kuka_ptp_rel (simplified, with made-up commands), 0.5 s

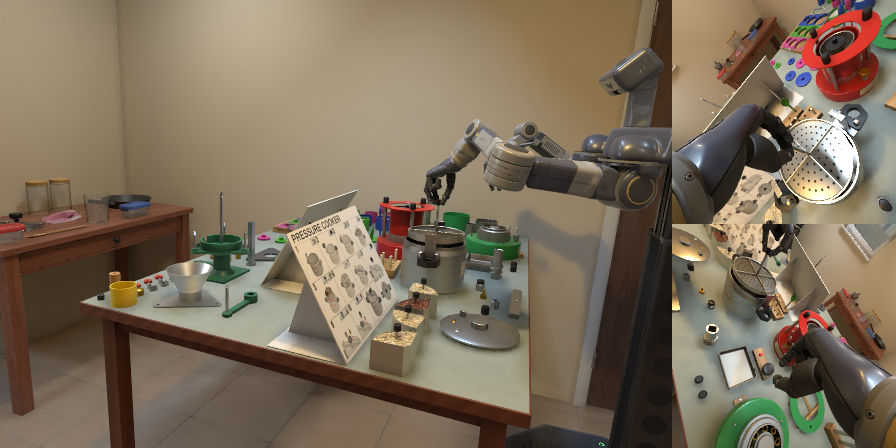R joints 93 83 -56 108 108 -89 -19, 370 -340 292, 0 0 -100, 79 61 0, 6, tips 15 32 125, 16 61 125, 6 44 74, -10 40 66, -22 39 59. L joints 24 98 -76 92 71 -79 49, 530 14 276, 0 0 -100, -94 34 0, 7, tips 15 -36 124, 24 -56 125, 7 -60 125, -10 -43 56, -22 -41 51. Torso joints 559. Base. Camera 368 1457 493, 32 -92 -21, -94 -33 4

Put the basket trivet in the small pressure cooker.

R: PTP_REL {A1 -0.14, A2 0.34, A3 0.27, A4 -0.23, A5 0.28, A6 -0.15, A7 0.13}
R: GRIP(5.8)
L: PTP_REL {A1 0.64, A2 -3.47, A3 -3.56, A4 2.69, A5 -4.80, A6 3.28, A7 2.06}
L: GRIP(0.0)
SET_torso({t1 -2.4})
